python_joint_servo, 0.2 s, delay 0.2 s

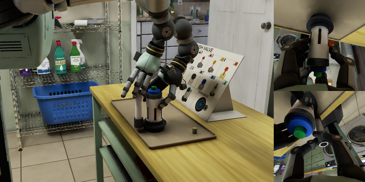R joints 112 5 -122 98 -51 38 -57, 411 32 151, -36 8 -93, -45 -89 9, 12, tips 0 -8 140, 23 -8 138, 0 21 148, -23 77 145. L joints 101 11 -132 76 -47 60 -82, 476 39 106, -57 -29 -77, 45 -89 0, 51, tips 0 33 145, 23 -31 146, 0 -36 146, -23 -31 146. Torso joints 667. Base. Camera 269 -998 469, 13 95 -29, 99 -13 -1
right.servo_j([1.954, 0.081, -2.128, 1.706, -0.882, 0.668, -0.994])
right.gripper.move(0.012)
right.move_thumb(0.000, -0.008, 0.140)
right.move_index(0.023, -0.008, 0.138)
right.move_middle(0.000, 0.021, 0.148)
right.move_ring(-0.023, 0.077, 0.145)
left.servo_j([1.766, 0.186, -2.310, 1.323, -0.821, 1.039, -1.424])
left.gripper.move(0.051)
left.move_thumb(0.000, 0.033, 0.145)
left.move_index(0.023, -0.031, 0.146)
left.move_middle(0.000, -0.036, 0.146)
left.move_ring(-0.023, -0.031, 0.146)
torso.move(0.667)
base.move(0.000, 0.000, 0.000)

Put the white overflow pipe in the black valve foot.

right.servo_j([1.955, 0.078, -2.121, 1.708, -0.888, 0.659, -0.974])
right.gripper.move(0.014)
right.move_thumb(0.000, -0.011, 0.141)
right.move_index(0.023, -0.006, 0.139)
right.move_middle(0.000, 0.020, 0.147)
left.servo_j([1.771, 0.189, -2.308, 1.331, -0.823, 1.038, -1.424])
left.gripper.move(0.054)
left.move_thumb(0.000, 0.034, 0.145)
left.move_index(0.023, -0.032, 0.146)
left.move_middle(0.000, -0.037, 0.147)
left.move_ring(-0.023, -0.032, 0.146)
